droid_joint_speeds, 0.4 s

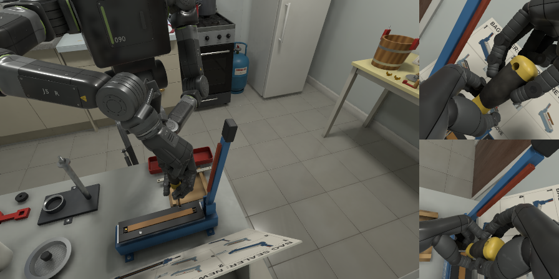R joints 91 28 -100 81 89 -54 4, 542 -81 250, -10 -16 -98, 64 74 -18, 27, tips 16 25 124, 24 66 125, 6 67 125, -10 40 60, -21 40 54. L joints 22 -2 -49 77 122 38 -21, 558 -102 190, 65 -74 -17, -76 -66 0, 8, tips 15 -35 125, 23 -59 126, 6 -58 125, -10 -40 66, -21 -39 59. Torso joints 393. Base. Camera 877 -176 659, -63 38 -68, 52 85 -1

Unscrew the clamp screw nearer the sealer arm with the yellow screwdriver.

[-0.16, -0.27, 0.29, -0.70, 0.78, -0.67, -2.40, 0.88, 0.000, 0.000, 0.000, 0.000, 0.000, 0.000, 0.000, 0.000, 0.000, 0.000, 0.002, -0.006, -0.001, 0.002, -0.006, 0.00, 0.00, 0.00, 0.01, 0.01, 0.00, -0.01, 0.92, 0.000, 0.000, 0.000, 0.000, 0.000, 0.000, 0.000, 0.000, 0.000, 0.000, 0.000, 0.000, 0.000, 0.000, 0.000, -0.002, 0.000, 0.000, 0.000]
